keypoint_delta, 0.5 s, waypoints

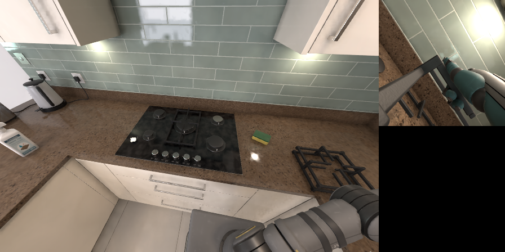R 890 470 34, 44 86 -24, 88 -47 -7, 0, tips 51 85 63, 18 42 67, 4 40 66. Base. Head 10 43. Camera 619, 0 68 73, 100 0 0

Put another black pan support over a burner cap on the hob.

R498496502499500496499500496t504496503i500501498m500501497 B525644498
